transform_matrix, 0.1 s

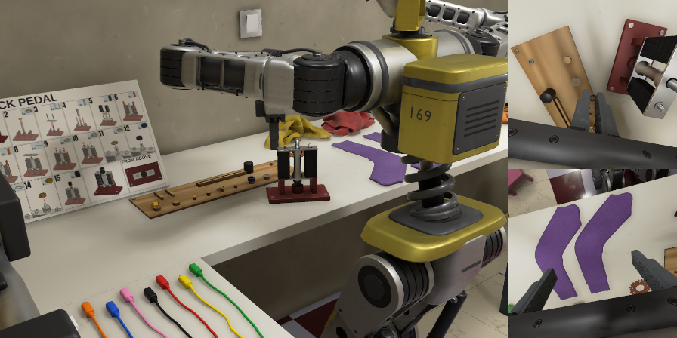R 299 -291 1052, 0 0 -100, 0 100 0, 110. L 398 57 934, 1 -1 -100, -85 52 -1, 9. Base. Camera -619 805 1347, 78 -52 -36, -57 -82 -3
right matrix: -1.000 0.000 -0.001 0.299 0.000 1.000 0.001 -0.291 0.001 0.001 -1.000 1.052; gripper: 0.110
left matrix: -0.524 -0.852 0.006 0.398 -0.852 0.524 -0.006 0.057 0.002 -0.008 -1.000 0.934; gripper: 0.009
base: 0.000 0.000 0.000

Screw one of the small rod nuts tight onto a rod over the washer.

right matrix: -1.000 0.000 0.000 0.299 0.000 1.000 0.000 -0.291 0.000 0.000 -1.000 1.052
left matrix: -0.368 -0.930 -0.005 0.359 -0.930 0.368 -0.004 0.069 0.006 0.003 -1.000 0.973; gripper: 0.000
